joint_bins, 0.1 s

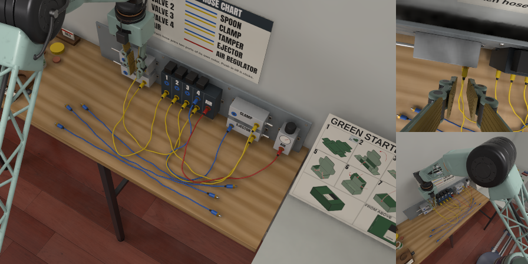R joints -6 42 84 0 54 9, 899 86 994, 0 0 -100, -7 -100 0, 22. Torso joints 86. Base. Camera 33 -484 2098, 54 20 -82, 42 -91 5

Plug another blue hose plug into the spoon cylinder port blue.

125 125 135 128 124 111 32 128 128 128 128
